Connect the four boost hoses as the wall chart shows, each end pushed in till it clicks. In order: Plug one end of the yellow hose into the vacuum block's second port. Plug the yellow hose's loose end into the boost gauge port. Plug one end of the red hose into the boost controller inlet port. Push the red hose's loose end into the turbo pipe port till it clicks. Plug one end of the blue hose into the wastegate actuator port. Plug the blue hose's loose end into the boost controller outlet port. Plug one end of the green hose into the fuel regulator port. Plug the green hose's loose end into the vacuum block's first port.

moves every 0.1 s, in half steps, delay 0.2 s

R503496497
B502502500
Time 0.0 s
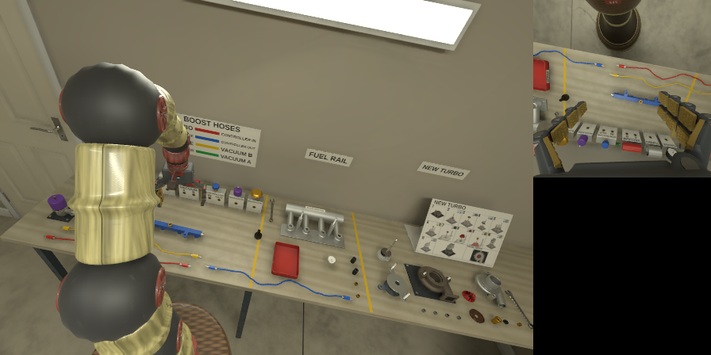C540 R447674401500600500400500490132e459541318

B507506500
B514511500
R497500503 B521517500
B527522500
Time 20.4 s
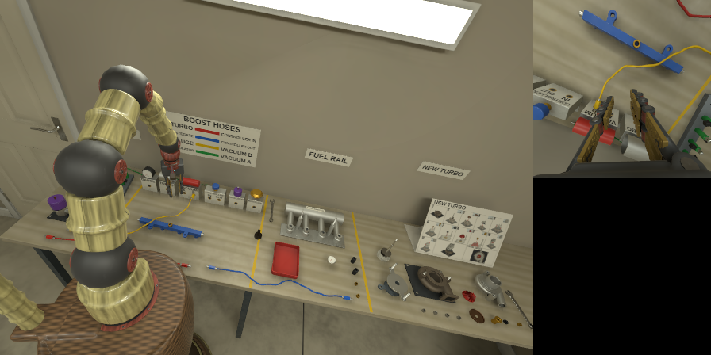C540 R417720460500600502408501461034e422568393

R386496443499464501500
R386496446499464501500
R388498445499464501500
R386500443499464501500
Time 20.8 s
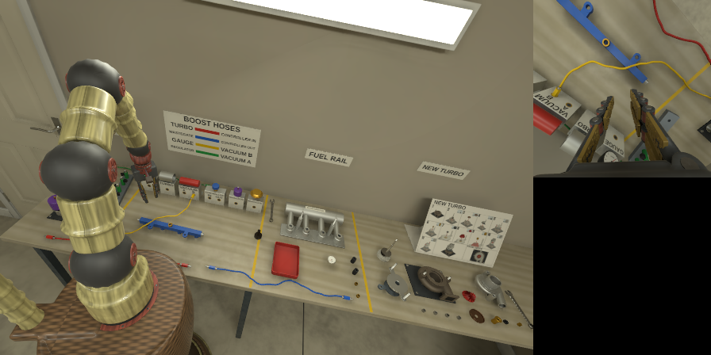C540 R392720448501600501421501438034e409566387

R385498445499464501500
R386498446499464501500
R386498446500464503500
R386498446499464504500
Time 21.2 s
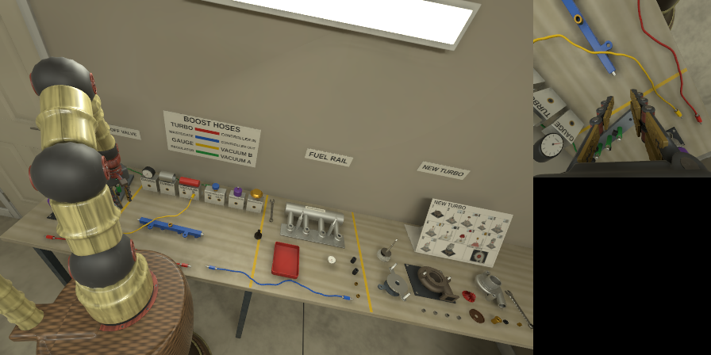C540 R370720438501600501438502421034e395565382

R385498445497464503500
R386500446499464501500
R388506445499462501500
R408528455499462501500
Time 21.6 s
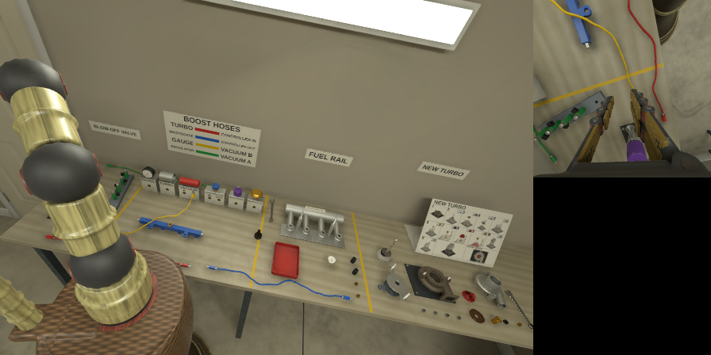C540 R342720426501600501465501407034e383567376

R442562471499462501500
R475574485499470501500
R494558495500480503500
R501532499500488503500
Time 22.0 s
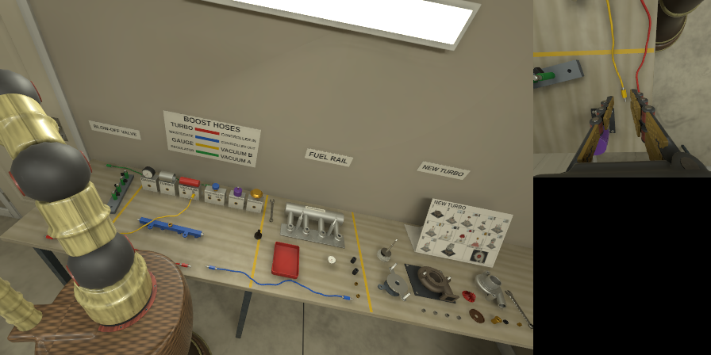C540 R322727417501600501492501400034e370574374

hold
R503498497
hold
R501498499
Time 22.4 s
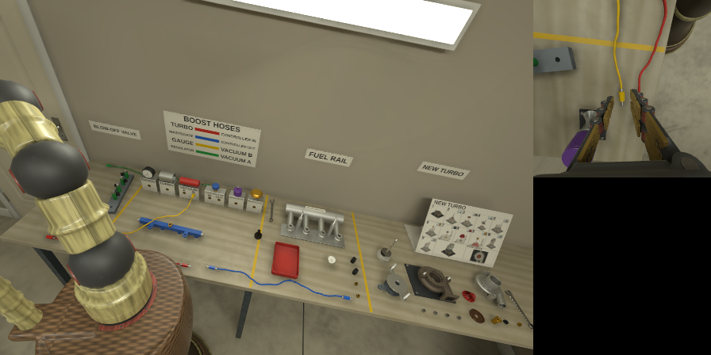C540 R321736416501600500502500400034e366580377

hold
hold
R503496500
hold
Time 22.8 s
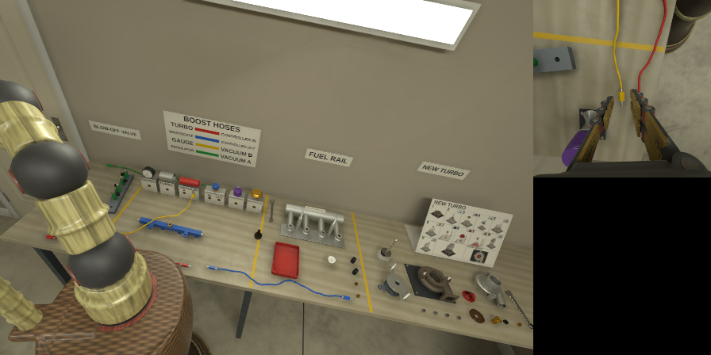C540 R321736416500600500502500400034e366580377

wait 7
R503496497
hold
hold
hold
R504516498500500500489
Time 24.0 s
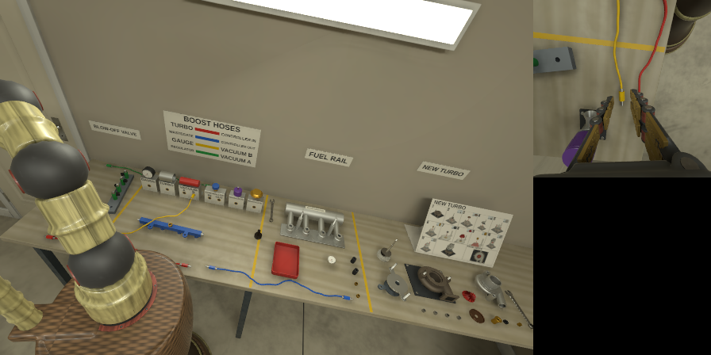C540 R321736416500600500502500400034e366580377

R504536498
R503546497
R500544500
R503542497
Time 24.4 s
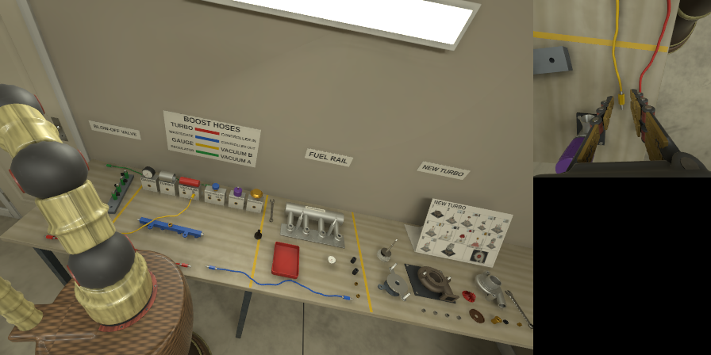C540 R321742416501600500502500400034e365583378

R504534498501500501469
R503516497
R503502497
hold
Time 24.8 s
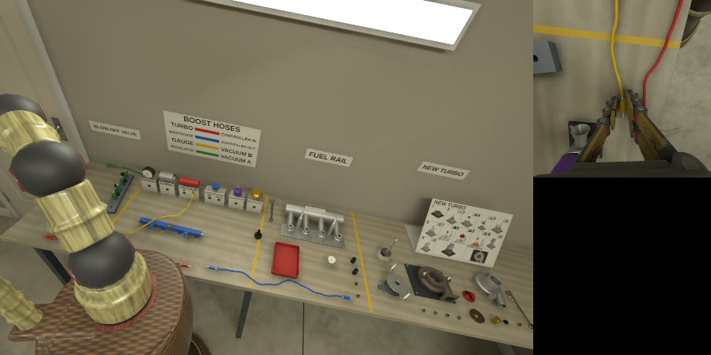C540 R321751416501600500502500400016e362590381

hold
hold
hold
hold
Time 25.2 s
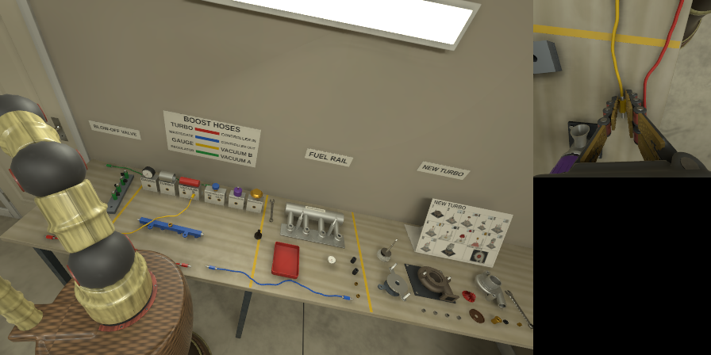C540 R321751416500600501502500400014e362590381

hold
hold
hold
hold
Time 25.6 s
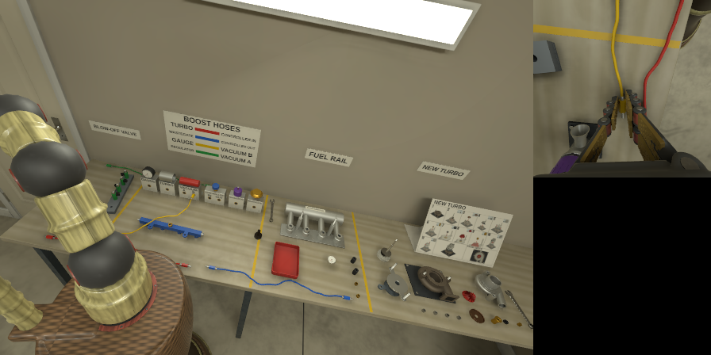C540 R321751416500600501502501400013e362590381

hold
R510472498499502501500
R520442502499506501500
R539410511501514501500
R561396516500526500500
R576396530499538499500
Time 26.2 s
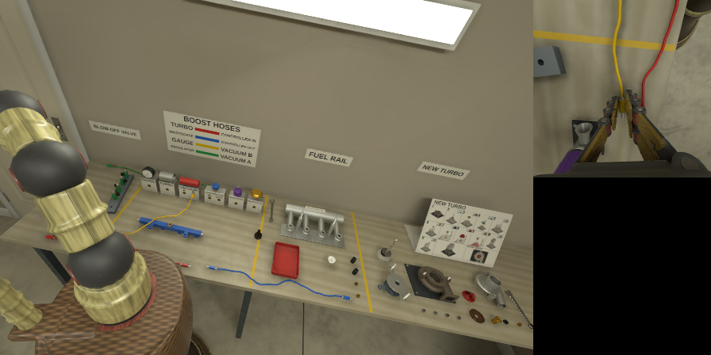C540 R323745417499600500500500400013e365586380

R580410547499548499500
R578438566499558499500
R575464583499566499500
R571482594500570497500
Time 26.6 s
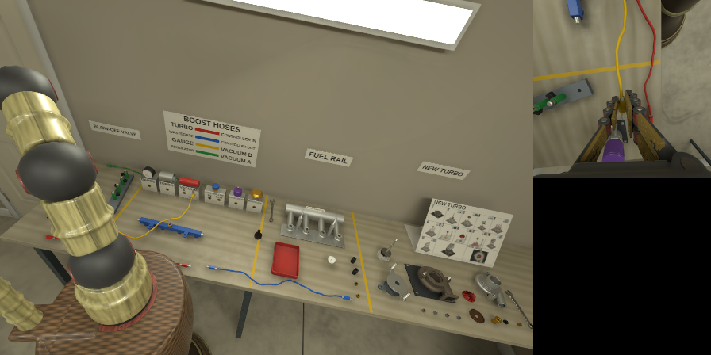C540 R338724423499600501474500403013e380570377

R569492596500572497500
R569496594501572499500
R569496594503570500500
R569498594501570499500
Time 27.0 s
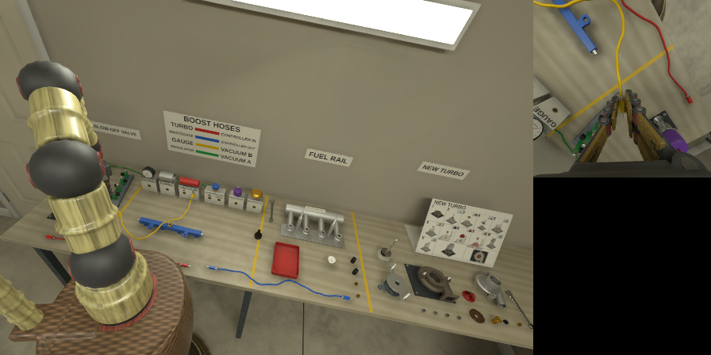C540 R353720443499600500430499429013e389570386

R567504592501570499500
R556532584501566499500
R541564571503558500500
R523584549503542500500
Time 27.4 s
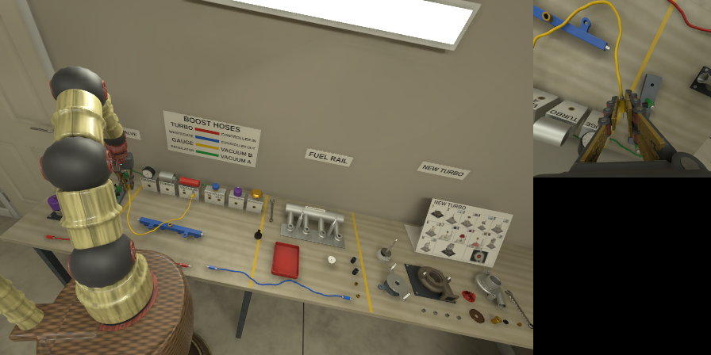C540 R367720464500600500403500475013e396575397

R510584531503528500500
R505564518503514500500
R503538514
R503516506
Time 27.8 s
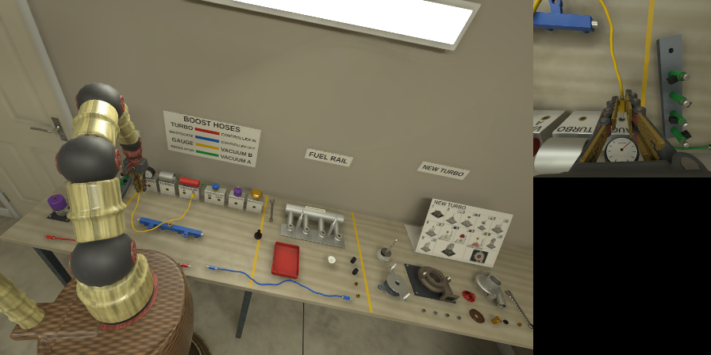C540 R373737476500600500400500508013e397590408

R503502500
hold
hold
hold
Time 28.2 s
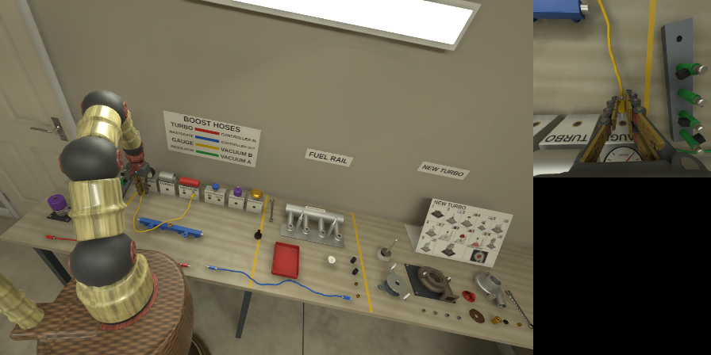C540 R373743478500600501400500510013e397594411

hold
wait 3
R502496507
R502496515
R503496517
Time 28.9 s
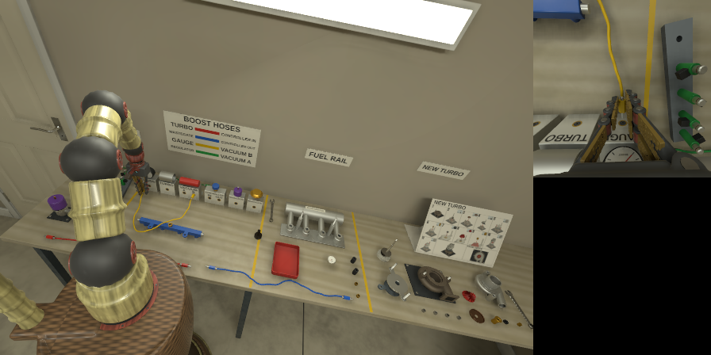C540 R373743478500600501400500510013e397594411

R505496513
R505496510
R505494510
hold
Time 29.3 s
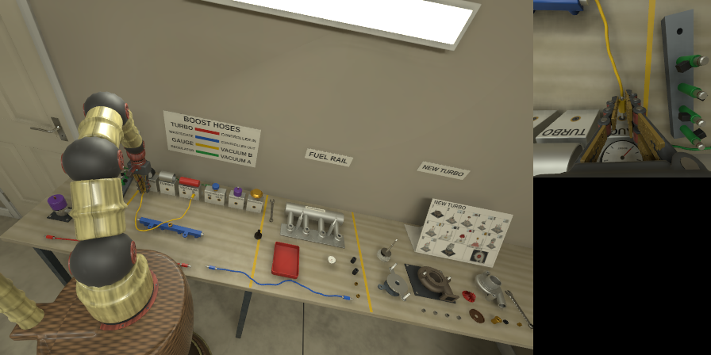C540 R373743482500600500400500510013e397596413

hold
hold
R503496506
R503496511
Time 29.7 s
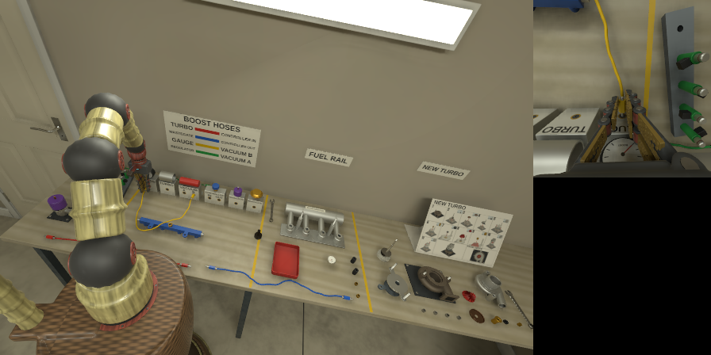C540 R373743482500600500400500510013e397597413

R505492521503498500500
R507488531506498500500
R507484537508498500500
R507480545511498500500
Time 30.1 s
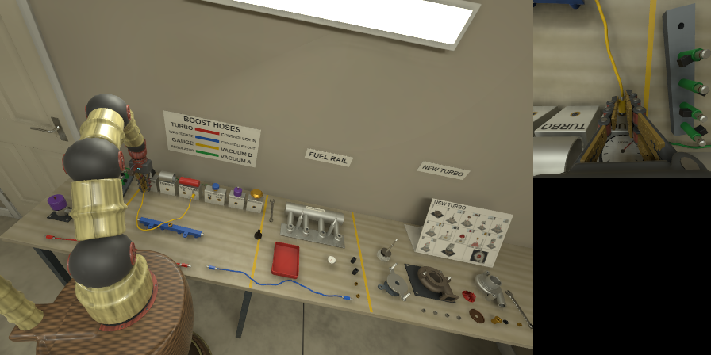C540 R374743484500600500400500508013e397598414

R508478551514498499500
R508476551516498501500
R509474552
R508474553517500499500
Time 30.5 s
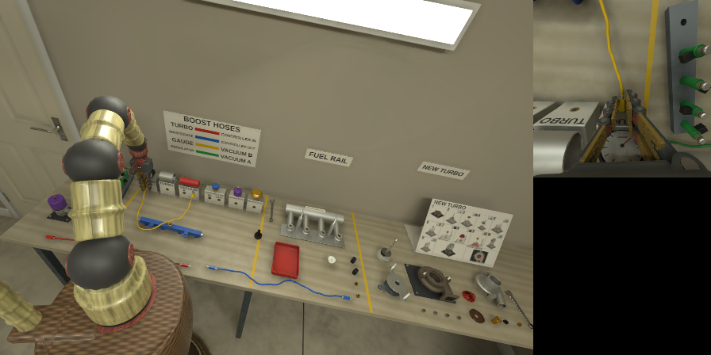C540 R374742486501600500400501506014e398599415

R508474553
hold
hold
R503500503500500500500
hold
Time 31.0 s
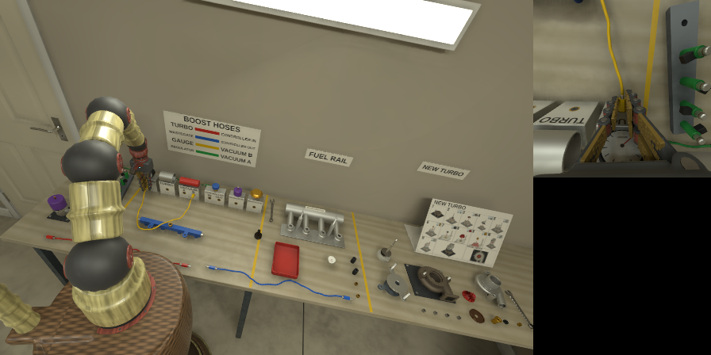C540 R374742486500600500400500506013e398600416

hold
hold
R506498505
R506496503
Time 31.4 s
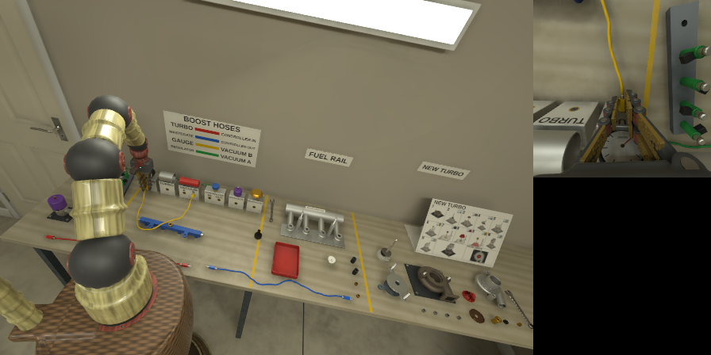C540 R374743486500600499400500505013e398599415

R504496501
R503496500
R503496497
hold
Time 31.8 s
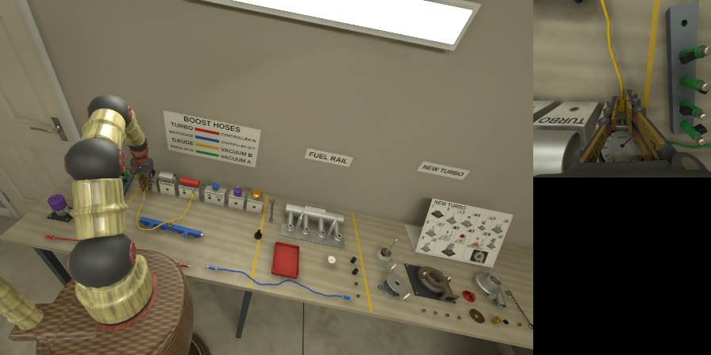C540 R374743486500600500400500506013e398599415

R503496494
hold
hold
R501496493500500500516
